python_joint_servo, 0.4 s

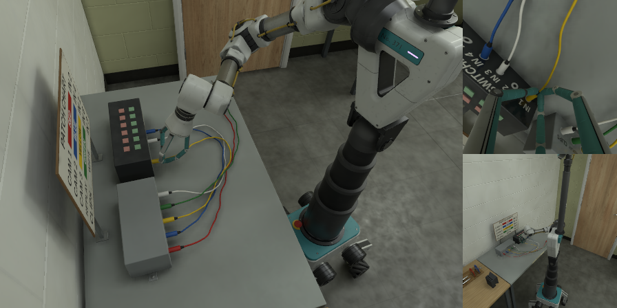R joints 20 53 -41 120 31 -84 -45, 540 -322 43, 37 -10 -92, -3 99 -12, 1, tips 0 -10 196, 5 4 197, -2 4 197. Torso joints 402. Base. Camera 736 369 920, -35 -53 -77, -86 51 4
arm.servo_j([0.355, 0.919, -0.721, 2.088, 0.546, -1.462, -0.781])
arm.gripper.move(0.001)
arm.move_thumb(0.000, -0.010, 0.196)
arm.move_index(0.005, 0.004, 0.197)
arm.move_middle(-0.002, 0.004, 0.197)
torso.move(0.402)
base.move(0.000, 0.000, 0.000)

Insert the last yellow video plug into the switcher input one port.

arm.servo_j([0.327, 0.935, -0.716, 2.122, 0.515, -1.449, -0.760])
arm.gripper.move(0.022)
arm.move_thumb(0.000, 0.004, 0.191)
arm.move_index(-0.018, -0.011, 0.185)
arm.move_middle(0.019, -0.011, 0.185)
base.move(0.001, 0.000, 0.001)
